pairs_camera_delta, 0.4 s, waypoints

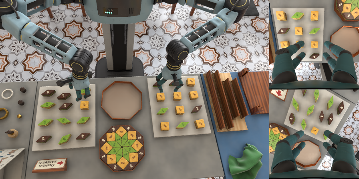R -252 9 892, -28 51 81, -51 -80 32, 51, tips 19 -34 131, 19 34 131, -19 34 131, -19 -34 131. L 158 -13 947, -4 63 78, -100 4 -8, 51, tips 19 34 131, 19 -33 131, -19 -33 131, -19 33 131. Base. Camera 1808, 6 -41 -91

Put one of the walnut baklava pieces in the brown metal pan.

R: position x=-6 y=+31 z=+55 rotation rx=-1.3 ry=-14.1 rz=-25.3 grip=-1 thumb thumb_x=+0 thumb_y=+0 thumb_z=+0 index index_x=+0 index_y=-1 index_z=+0 middle middle_x=+0 middle_y=-1 middle_z=+0 ring ring_x=+0 ring_y=+1 ring_z=+0 | L: position x=-5 y=+20 z=+50 rotation rx=-3.8 ry=+0.3 rz=-0.4 grip=+1 thumb thumb_x=+0 thumb_y=-1 thumb_z=+0 index index_x=+0 index_y=+0 index_z=+0 middle middle_x=+0 middle_y=+0 middle_z=+0 ring ring_x=+0 ring_y=+0 ring_z=+0 | base forward=+0 left=+0 turn_left=+0.0
